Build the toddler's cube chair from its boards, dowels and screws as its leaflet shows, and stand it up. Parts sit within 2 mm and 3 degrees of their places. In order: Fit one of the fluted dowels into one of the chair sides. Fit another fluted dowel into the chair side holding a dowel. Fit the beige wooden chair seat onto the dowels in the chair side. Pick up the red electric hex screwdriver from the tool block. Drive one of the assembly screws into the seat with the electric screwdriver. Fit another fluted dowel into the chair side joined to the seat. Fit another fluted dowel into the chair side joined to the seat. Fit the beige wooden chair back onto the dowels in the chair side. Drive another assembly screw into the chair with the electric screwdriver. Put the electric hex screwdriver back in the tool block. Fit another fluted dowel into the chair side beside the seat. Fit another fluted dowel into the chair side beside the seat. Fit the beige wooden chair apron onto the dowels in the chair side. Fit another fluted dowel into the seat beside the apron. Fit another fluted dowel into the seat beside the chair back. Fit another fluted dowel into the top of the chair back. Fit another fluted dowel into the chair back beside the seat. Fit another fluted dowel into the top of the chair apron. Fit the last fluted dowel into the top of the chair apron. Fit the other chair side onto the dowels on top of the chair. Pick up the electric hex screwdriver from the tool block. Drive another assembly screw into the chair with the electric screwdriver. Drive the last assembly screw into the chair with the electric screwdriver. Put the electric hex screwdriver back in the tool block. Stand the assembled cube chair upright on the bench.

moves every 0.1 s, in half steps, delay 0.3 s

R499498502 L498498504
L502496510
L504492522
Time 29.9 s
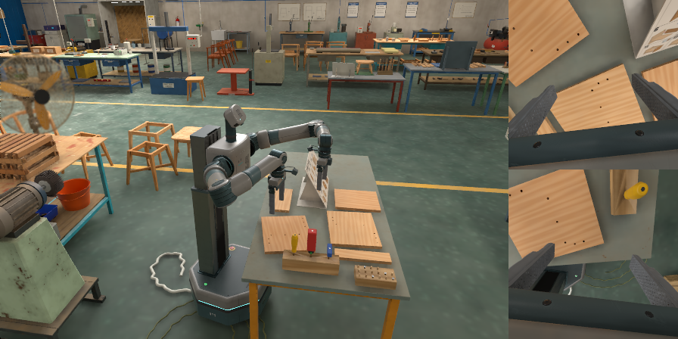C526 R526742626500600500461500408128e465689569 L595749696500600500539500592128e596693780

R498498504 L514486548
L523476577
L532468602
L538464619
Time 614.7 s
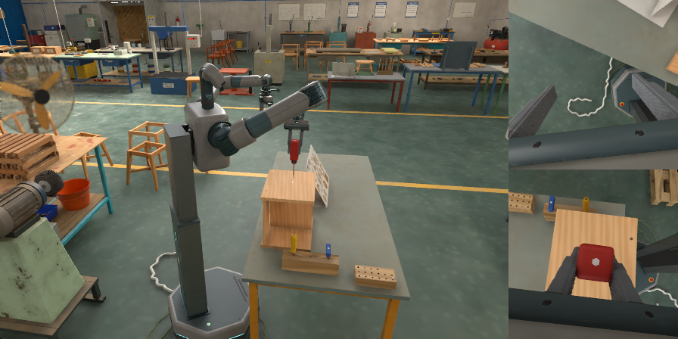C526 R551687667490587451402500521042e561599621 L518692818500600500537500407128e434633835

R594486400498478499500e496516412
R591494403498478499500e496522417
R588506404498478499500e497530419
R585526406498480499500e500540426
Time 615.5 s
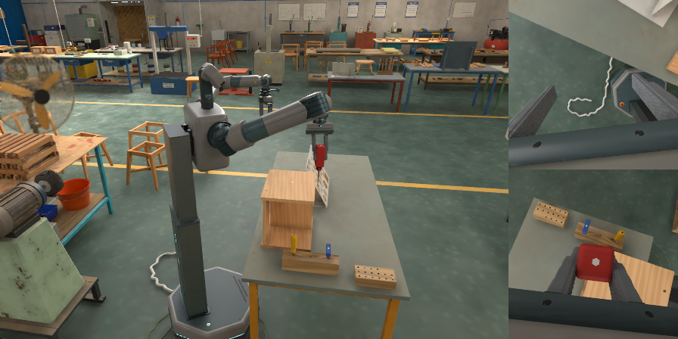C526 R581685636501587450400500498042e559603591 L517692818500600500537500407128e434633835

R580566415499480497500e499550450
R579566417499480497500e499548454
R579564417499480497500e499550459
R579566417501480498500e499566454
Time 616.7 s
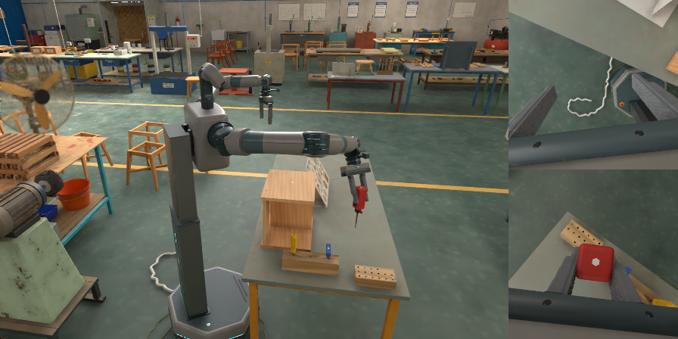C526 R623719592517586453406500466042e557633563 L518692817500600500537500407128e434633835

R581564418499480497500
R580564420499480497500
R579562422501480498500
R579562422499480497500
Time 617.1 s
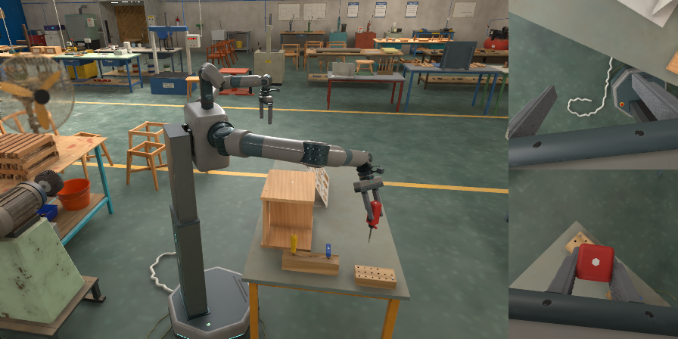C526 R636731578522587455410499456042e557642560 L518692817500600500537500407128e434633835

R578562423499480497500
R570562430499482497500
R558560445499484497500
R535552467
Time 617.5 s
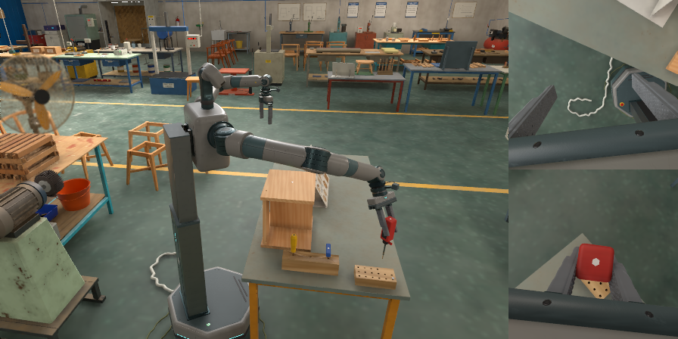C526 R650742564526587458415499447042e558649562 L518692817500600500537500407128e434633835

R518540487
R504522500
hold
hold
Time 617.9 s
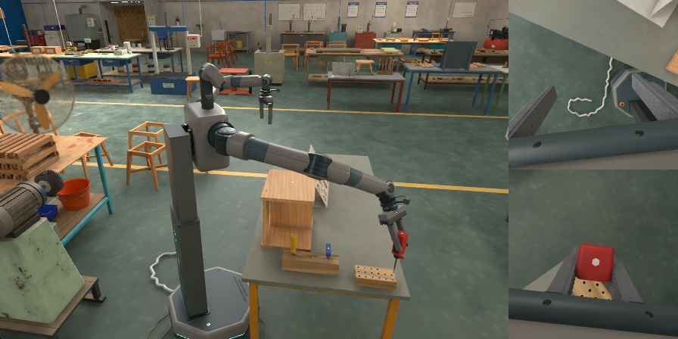C526 R659753554530586459420500440042e561658568 L518692817500600500537500407128e434633835

hold
hold
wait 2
R496494503
R495494504
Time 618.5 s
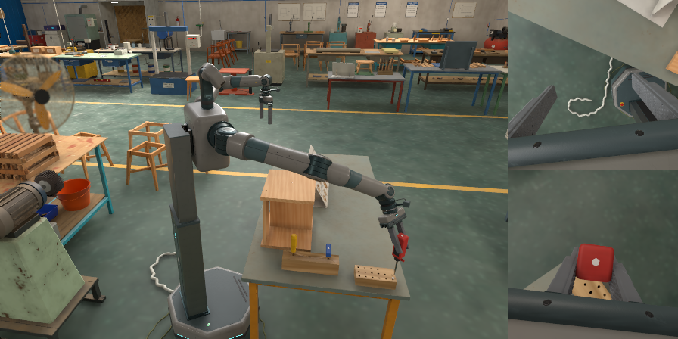C526 R660755554531586460420500440042e562661570 L518692817500600500537500407128e434633835

hold
hold
R496494503
hold
hold
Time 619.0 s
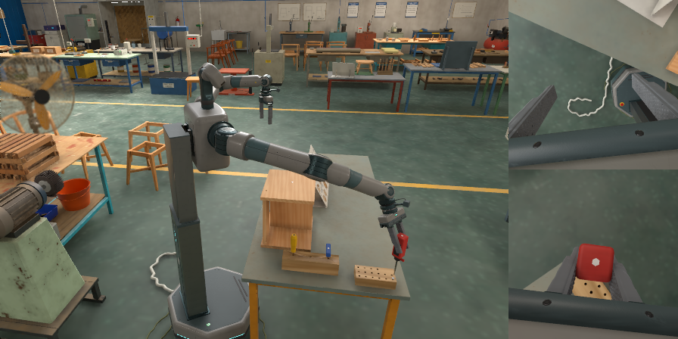C526 R660755555531586460420500440042e562661570 L518692817500600500537500407128e434633835

R496502503
R498510504
R496516503
R497516501
R497512501
R497510501
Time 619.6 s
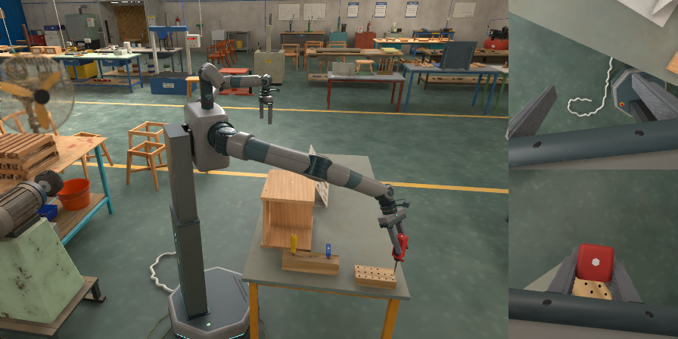C526 R660757555531586460420500440042e562661570 L518692817500600500537500407128e434633835

R497510501
R497510501
R497510501
R497514501
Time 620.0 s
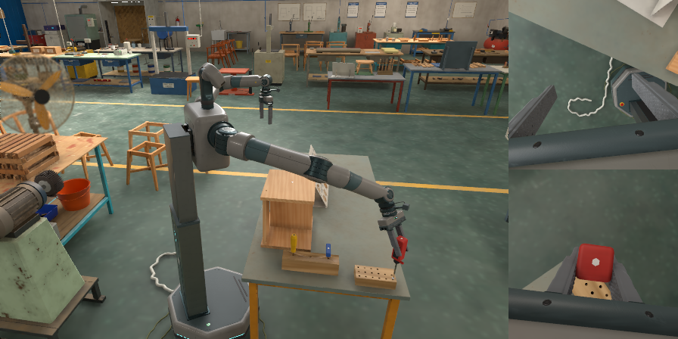C526 R660760555531586460420500440042e563664572 L518692817500600500537500407128e434633835

hold
hold
hold
R498510499
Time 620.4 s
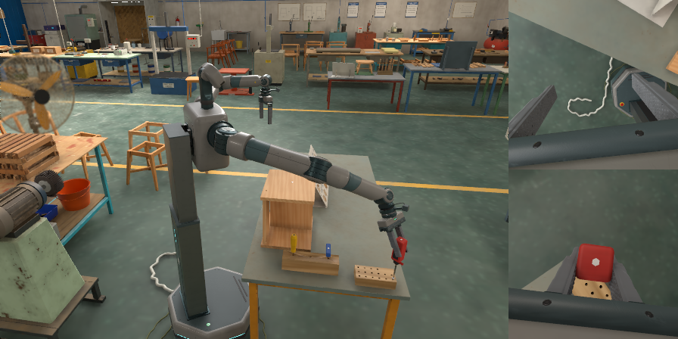C526 R660761555531586459420500440042e563665573 L517692818500600500537500407128e434633835

hold
hold
hold
hold
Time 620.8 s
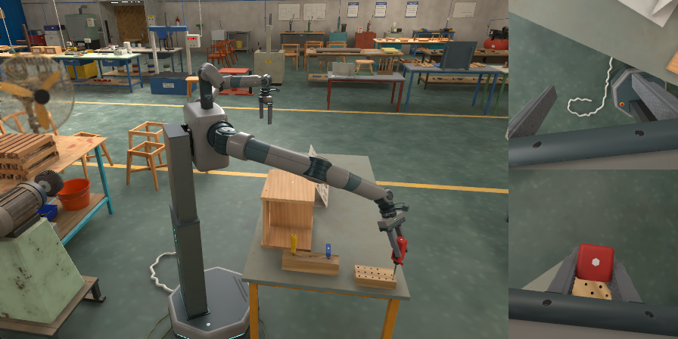C526 R660761555531586459420500440042e563666574 L517693818500600500537500407128e434633835

hold
hold
hold
R498500499
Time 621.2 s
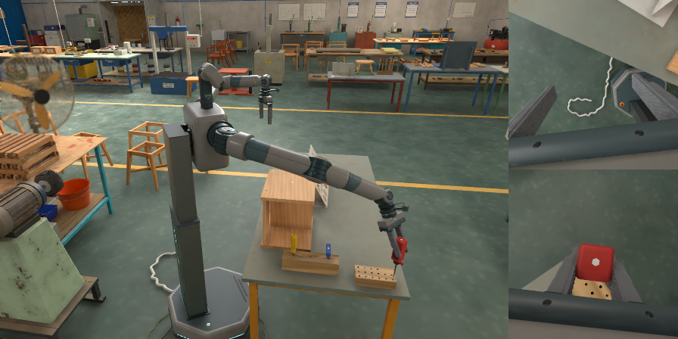C526 R660761555531586459420500440042e563666574 L517693818500600500537500407128e434633835

R496488500
R496470498
R496450498
R496428500
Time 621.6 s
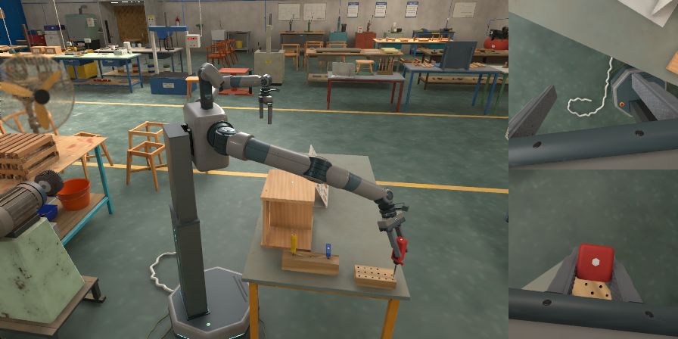C526 R660761555531586459420500440042e563666573 L517693818500600500537500407128e434633835

R495420502
R495428502
R496446500e501472498 Le507502499
R497468501
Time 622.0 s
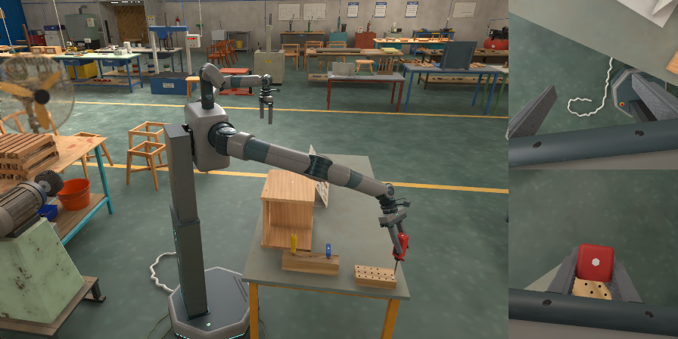C526 R660753555531586460420500440042e562661570 L518692817500600500537500407128e434633835

hold
hold
hold
hold
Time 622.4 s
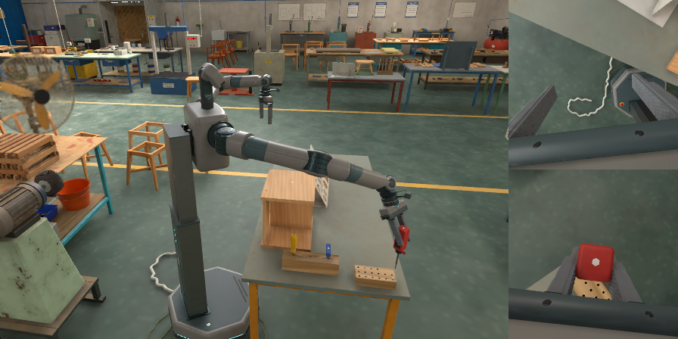C526 R660745555531586460420500440042e561655567 L518692817500600500537500407128e434633835

hold
R497502501
R497514501
R497530501
R496540500
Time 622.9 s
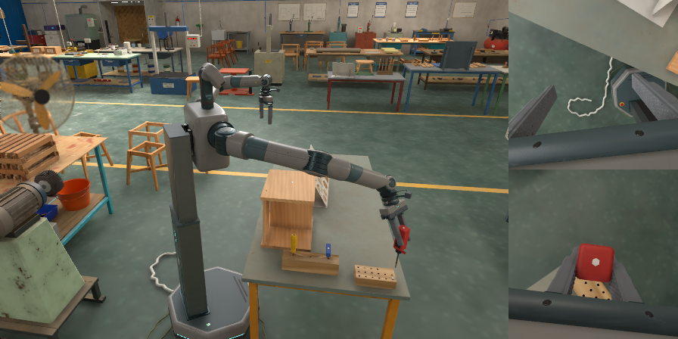C526 R660745555531586460420500440042e561655567 L518692817500600500537500407128e434633835

R496538503
R496528500
hold
R496502500
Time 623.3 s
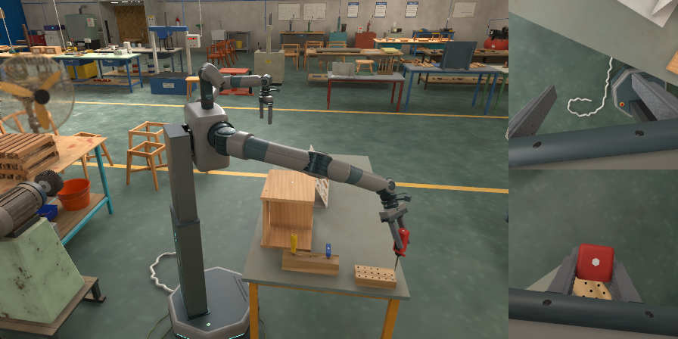C526 R660750555531586460420500440042e562657569 L518692817500600500537500407128e434633835

hold
hold
R495506502
R495516502
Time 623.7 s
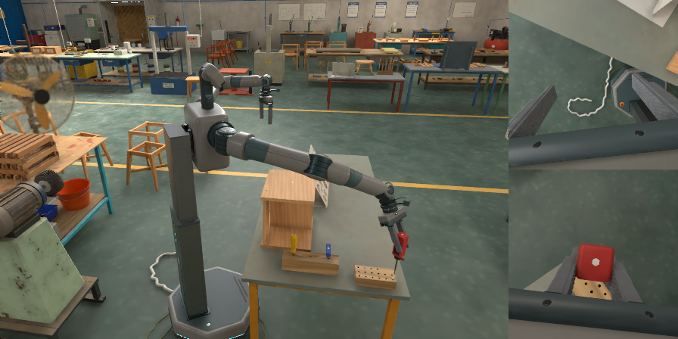C526 R660754555531586460420500440042e562660570 L518692817500600500537500407128e434633835

R495522502
R495520502
R496516503
R496510503
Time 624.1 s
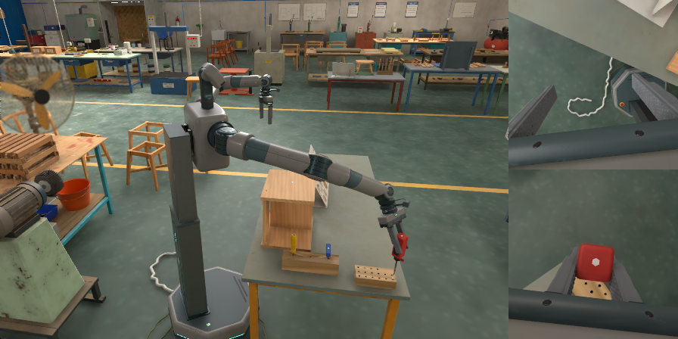C526 R660756555531586460420500440042e562661570 L518692817500600500537500407128e434633835

R497508501
R496510500
R496512500
R496514500
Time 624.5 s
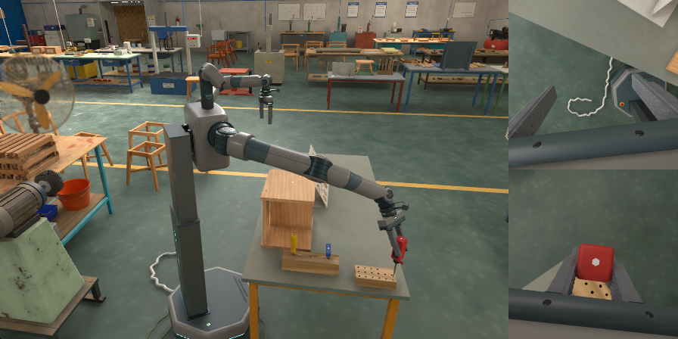C526 R660760555531586460420500440042e563663572 L518692817500600500537500407128e434633835

R496516498
hold
hold
hold
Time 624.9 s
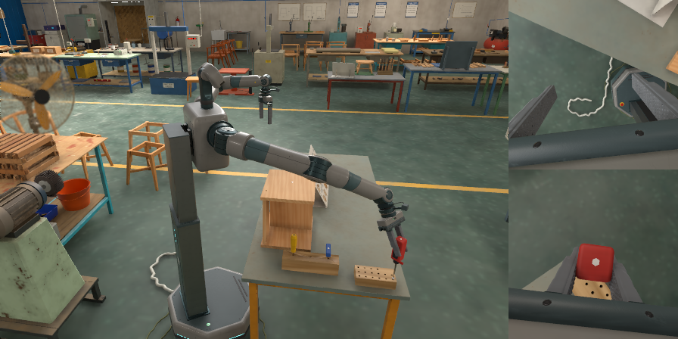C526 R660760555531586459420501440042e563664572 L517692818500600500537500407128e434633835

hold
hold
hold
R496510500
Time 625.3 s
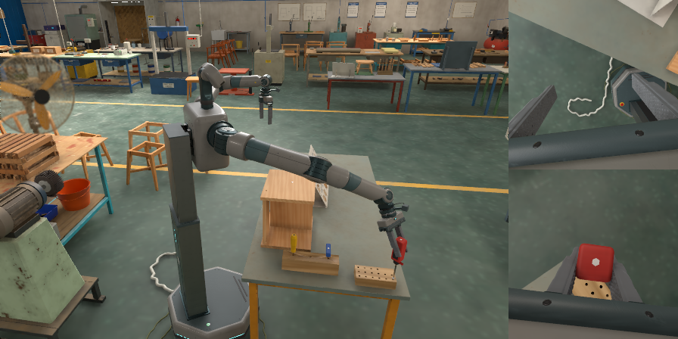C526 R660761555531586459420500440042e563665573 L517693818500600500537500407128e435633835

hold
hold
hold
hold
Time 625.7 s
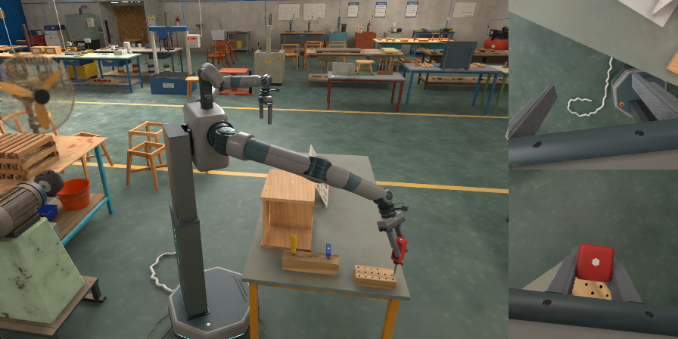C526 R660761555531586459420500440042e563665573 L517693818500600500537500407128e434633835

R496500498
R496488500
R496470498
R496450498
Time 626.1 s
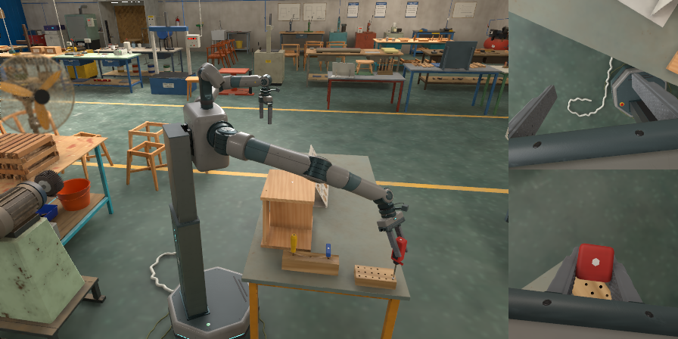C526 R660761555531586459420500440042e563665573 L517692818500600500537500407128e434633835

R494430499
R493420501
R495428502
R497446501
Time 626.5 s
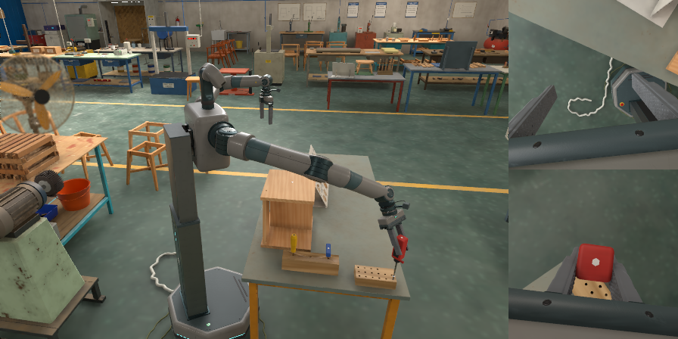C526 R660757555531586459420500440042e562662571 L518692817500600500537500407128e434633835

R499468502
hold
hold
hold
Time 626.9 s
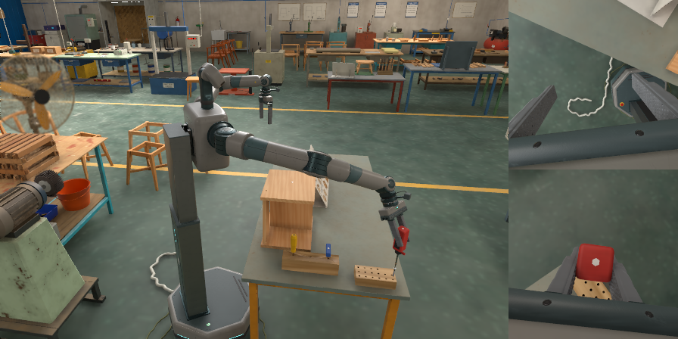C526 R660746555531586460420500440042e561656567 L517692817500600500537500407128e434633835

hold
hold
hold
R487488507500502500500
R477478513
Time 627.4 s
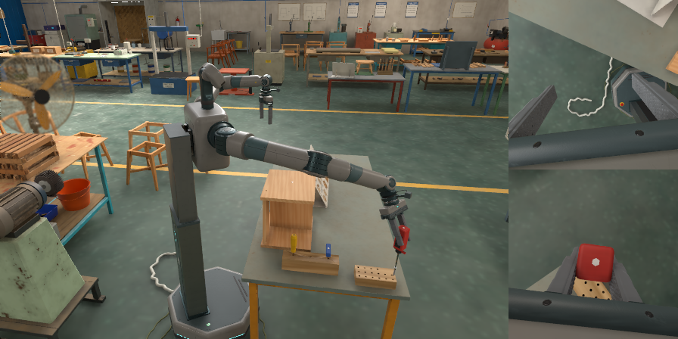C526 R660745555531586460420500440042e561655566 L518692817500600500537500407128e434633835

R456458524500506500500
R437440535500510500500e479452467
R421424547500514500500e473446461
R412414553500514500500e474444464
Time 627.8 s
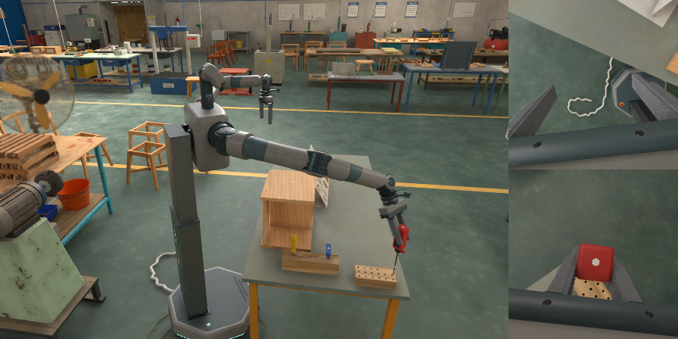C526 R659744556531586459420500440042e560654565 L518692817500600500537500407128e434633835

R406412555502516501500
R406410555502516501500
R406410555501516503500
R406412555499516502500
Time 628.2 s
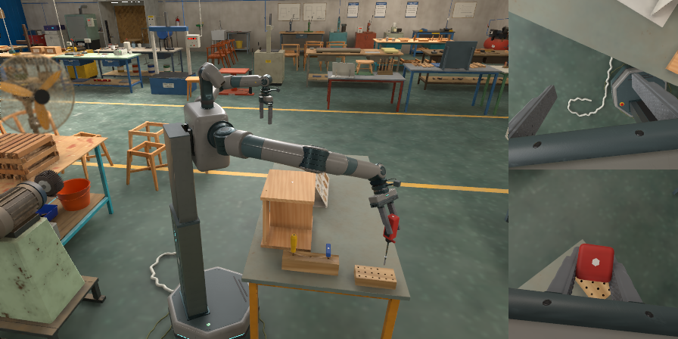C526 R647733563528586457416501445042e555645558 L518692817500600500537500407128e434633835

R405410557499516502500
R403410556499518502500
R405410557501518503500
R405410557502516501500
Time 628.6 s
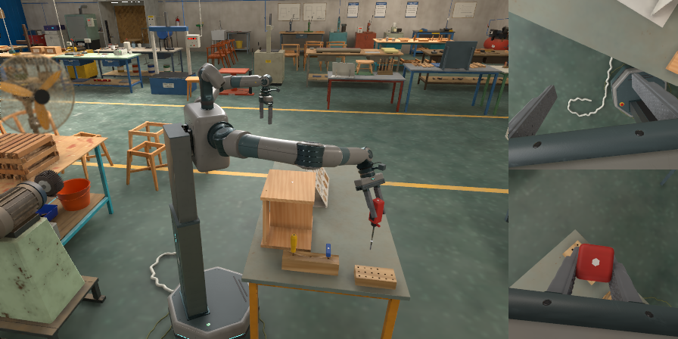C526 R632719572525586455412501453042e550638551 L518692817500600500537500407128e434633835

R405410557500516500500
R405410557499516502500e501458512
R405410557499516502500e504454518
R405410557501516503500e506450523
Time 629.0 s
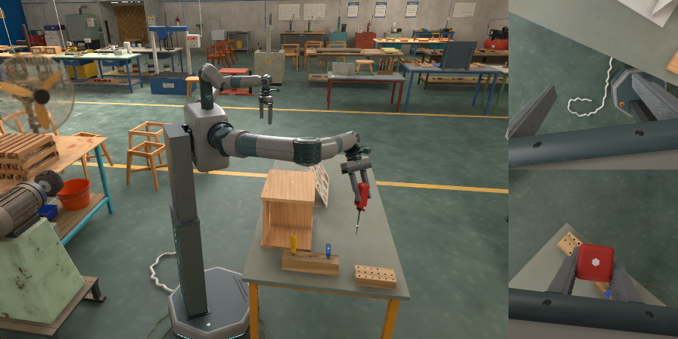C526 R616704582520586453408501462042e547634549 L518692817500600500537500407128e434633835

R405412557501516503500e502438526
R403416558499518502500e499420533
R396428561499518502500e499414540
R389442566500520500500e502426544
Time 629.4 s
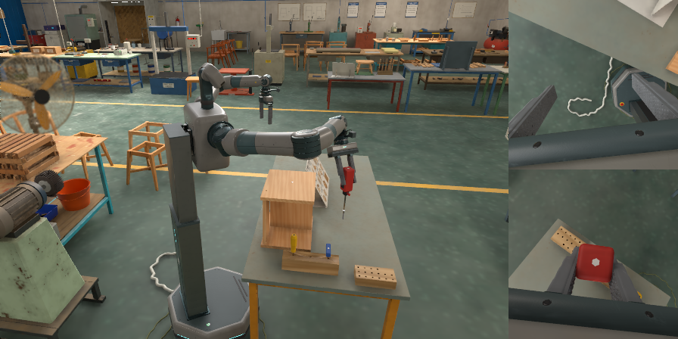C526 R601690591516586452405501470042e546627550 L518692817500600500537500407128e434633835

R383464570499520502500e509438548
R380480571501520503500e508434558
R380492571501520503500e510432564
R379494572501522503500e511436566
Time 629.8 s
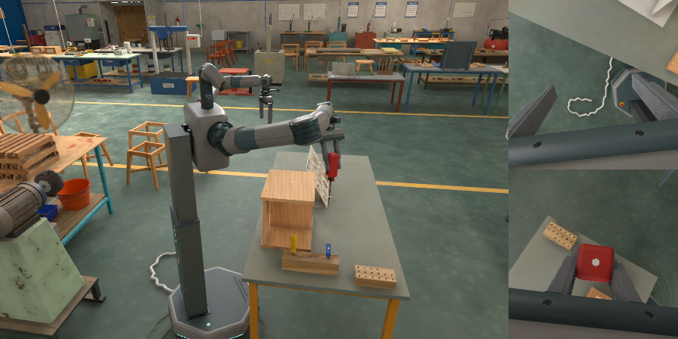C526 R584677602511586451402501480042e546614555 L518692817500600500537500407128e434633835

R377496572501522503500e513444574
R376496573501522503500e515448580
R377498572502520501500e512448585
R377498572502520501500e511448591
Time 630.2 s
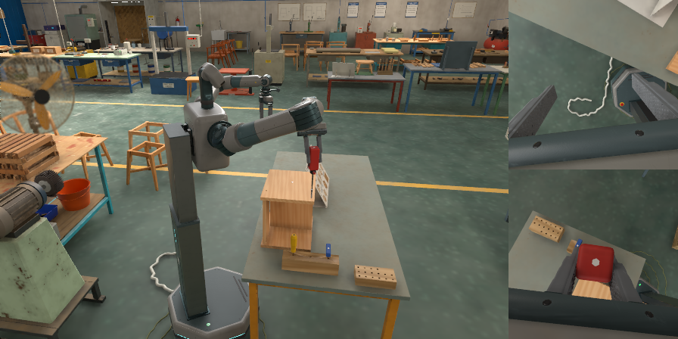C526 R565675614506586450400501491042e547603565 L518692817500600500537500407128e434633835

R377498572502522501500e507448599
R376498573501522503500
R378498574501522503500e509462608
R380498571501520503500e505464608
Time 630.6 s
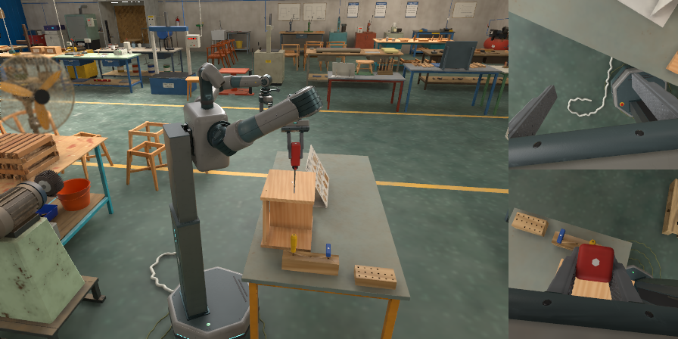C526 R545675626500586450400501502042e549594578 L518692818500600500537500407128e434633835

R390504565501520503500e500470604
R404512554501518503500e498476596
R436522537
R466526518
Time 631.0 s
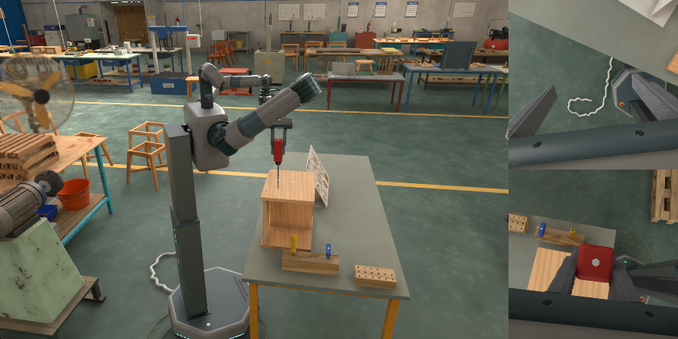C526 R525675639494586450401501514042e549586596 L518693818500600500537500407128e434633835

R487522504
hold
R497502496
hold
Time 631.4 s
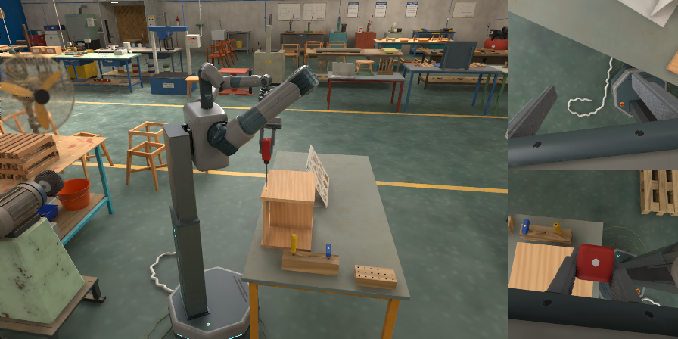C526 R513679647490586450402501522042e550582610 L517693818500600500537500407128e434633835

hold
hold
hold
R500498496
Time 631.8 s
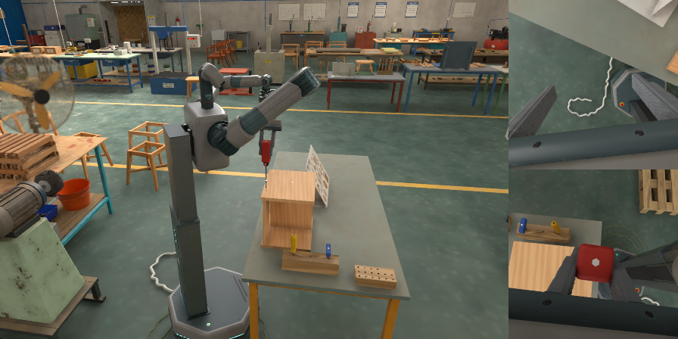C526 R512681646489586451402500522042e550583610 L518693817500600500537500407128e434633835

R499500493
R499500493
hold
hold
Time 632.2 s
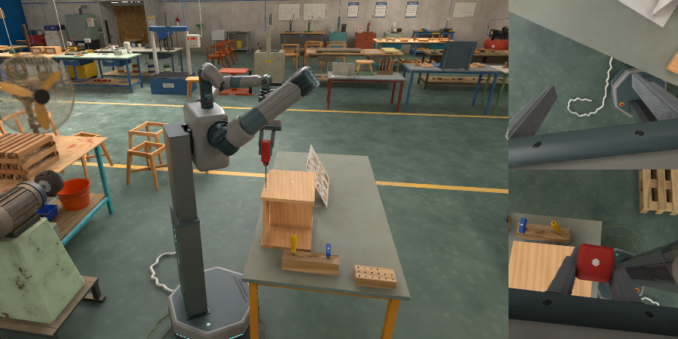C526 R512680647489586451402500522042e550583611 L517693818500600500537500407128e434633835

R499502497
R500508496
R500516496
R500520496
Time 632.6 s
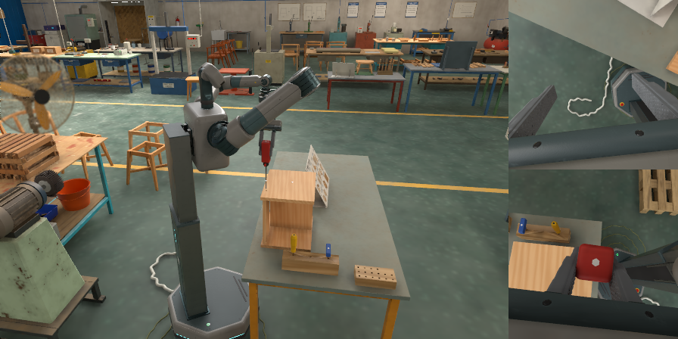C526 R512681646489586451402500522042e551584610 L518693818500600500537500407128e434633835

R500522496
R499522497
R499522497
R497522496
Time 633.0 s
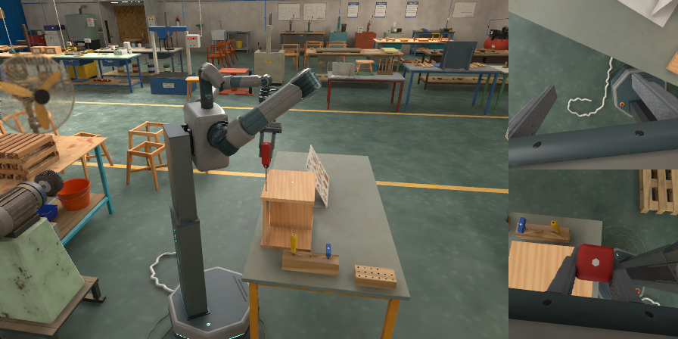C526 R513684646489586451402500522042e552585611 L518693818500600500537500407128e434633835

R497520496
R499516497
R499512497
Re503506506
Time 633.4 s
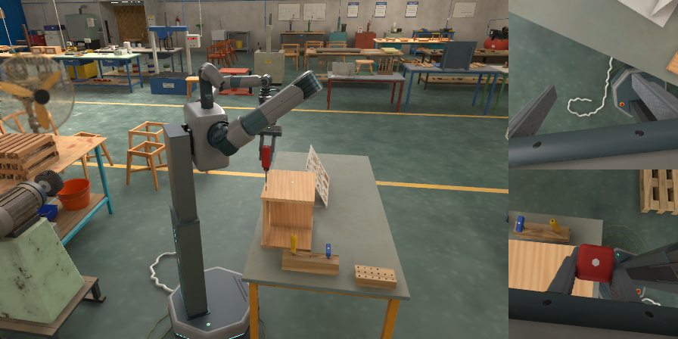C526 R513688646489586451402500522042e554588613 L518693818500600500537500407128e434633835

R500514496
hold
R500516496
hold
